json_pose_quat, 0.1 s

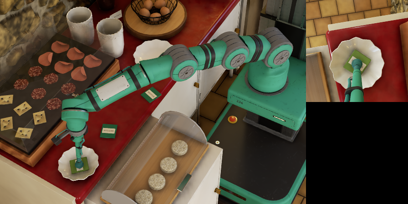R 736 -442 12, 10 -7 -99, -1 -100 7, 40. Camera 1414 406 1605, -52 -37 -77, -53 85 -5
{"arm": {"position": [0.736, -0.442, 0.012], "rotation": [0.036, 0.998, -0.002, 0.052], "gripper": 0.040}}

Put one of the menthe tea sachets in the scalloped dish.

{"arm": {"position": [0.735, -0.441, 0.025]}}
